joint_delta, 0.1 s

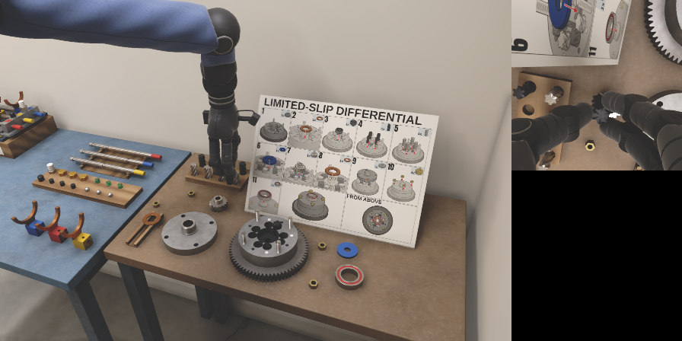R joints 110 3 112 84 69 21 31, 763 -689 919, 2 0 -100, -88 47 -2, 7, tips 0 -15 176, 15 14 178, -15 14 178. Torso joints 617. Base. Camera -131 -587 1524, 81 -15 -57, -22 -97 -6

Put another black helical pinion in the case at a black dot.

R499490467583508481409493t500508497i500494498m500492497 B500500500
